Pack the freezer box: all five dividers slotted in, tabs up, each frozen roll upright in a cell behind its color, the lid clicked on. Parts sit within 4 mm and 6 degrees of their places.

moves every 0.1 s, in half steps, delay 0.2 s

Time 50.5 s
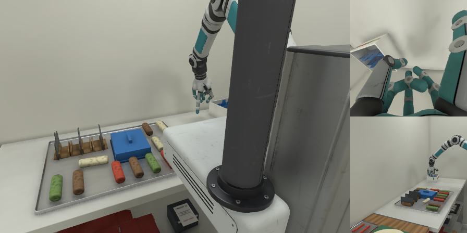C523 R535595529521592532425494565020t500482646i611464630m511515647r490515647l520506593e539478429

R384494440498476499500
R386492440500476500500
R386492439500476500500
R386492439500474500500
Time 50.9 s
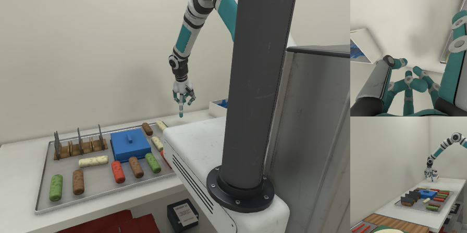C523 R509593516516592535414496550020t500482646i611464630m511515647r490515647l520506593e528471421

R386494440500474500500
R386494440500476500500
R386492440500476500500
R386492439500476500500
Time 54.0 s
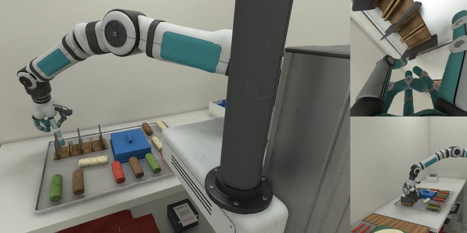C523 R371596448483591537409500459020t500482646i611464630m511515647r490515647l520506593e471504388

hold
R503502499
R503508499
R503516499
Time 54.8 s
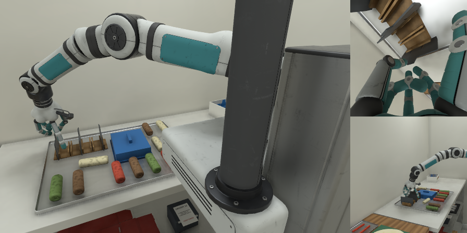C523 R371600448484591537409500459020t500482646i611464630m511515647r490515647l520506593e471506388

R504510500
R505504498
hold
hold
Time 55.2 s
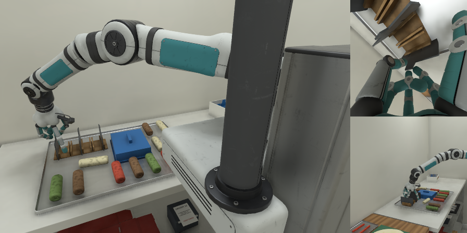C523 R371604448484591537409500459020t500482646i611464630m511515647r490515647l520506593e470510389

hold
Rt500510500m496495500r504495500
hold
Rt500511498m496495500r504495500
Rt500507498m495493498r505493498
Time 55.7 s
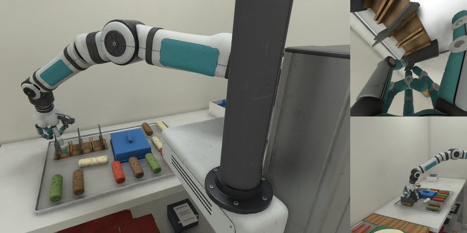C523 R371604448483591537409500459014t500487647i611464630m509513647r491513647l520506593e470510389

Rm495493497r505493497
Rt500505498r505492496
Rt500507495m495494496r508490493
Rt500509494m492491493r509490492
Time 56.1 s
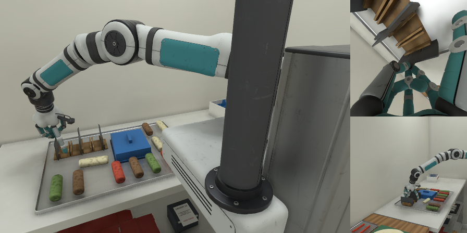C523 R371604448483591537409500459003t500493646i611464630m507509647r494508647l520506593e470510389

Rt500510493m490490492
Rt500512493r509490492
Rt500513493m489491492
Rt500514493m488492492r510491492
R503496499
R503488499
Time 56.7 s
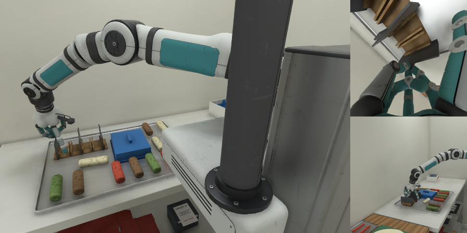C523 R371605448483591537409500459001t500493646i611464630m506507647r494507647l520506593e470510389

R503476499
R504452500
R505428498
R508406501
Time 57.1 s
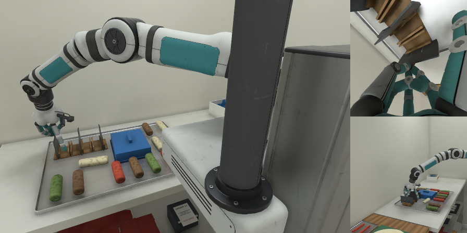C523 R371602448483591537409500459001t500495646i611464630m506509647r494508647l520506593e470508389

R516398504
R537412516500498500500
R563436532
R591466549500498500500
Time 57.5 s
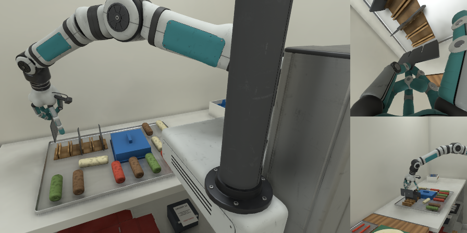C523 R373584449483591537409500459001t500495646i611464630m506509647r494508647l520506593e474496388

R610488556
R617498558500498500500
R617498558499498502500
R617498558
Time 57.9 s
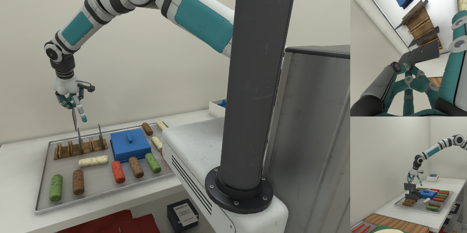C523 R391576459482591537410500457001t500495646i611464630m506509647r494508647l520506593e485478391

R616498560500498500500
R616498560500496500500
R616498560
R618498561498498499500
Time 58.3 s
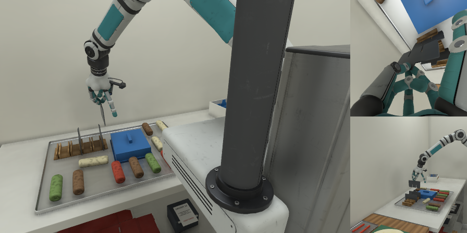C523 R419576474480591536411498455001t500495646i611464630m506509647r494508647l520506593e499467395

R619498559
R616498560500498500500
R616500560
R616498560500498500500
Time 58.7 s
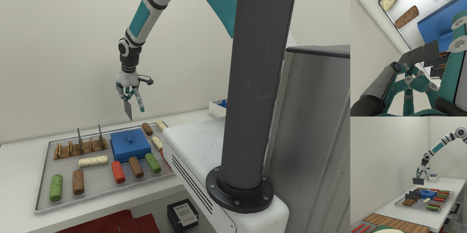C523 R445576487479591535411498454001t500495646i611464630m506509647r494508647l520506593e511461400

R617500558500496500500
R617498558
R619498559500498500500
R618498561500498500500
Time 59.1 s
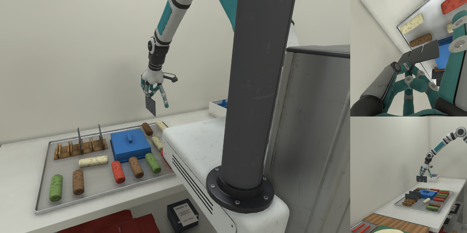C523 R471576500478591534412497452001t500495646i611464630m506509647r494508647l520506593e522459406

R616500560500498500500
R616500560500498500500
R617500558500498500500
R617498558500496500500
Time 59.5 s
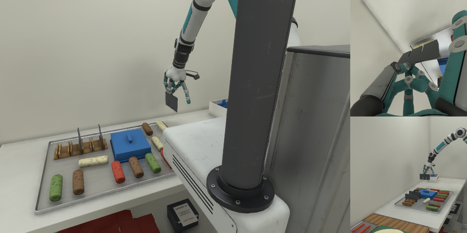C523 R493576512477591534413497451001t500495646i611464630m506509647r494508647l520506593e533460412

R617500558
R616500560500498500500
R616500560
R616498560502498501500
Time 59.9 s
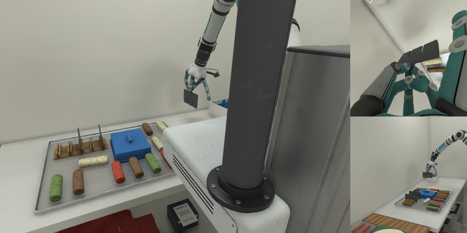C523 R522577527476591533414496448001t500495646i611464630m506509647r494508647l520506593e544465419

R615498558501498503500
R615500558499498502500
R613500557500498500500
R600502552
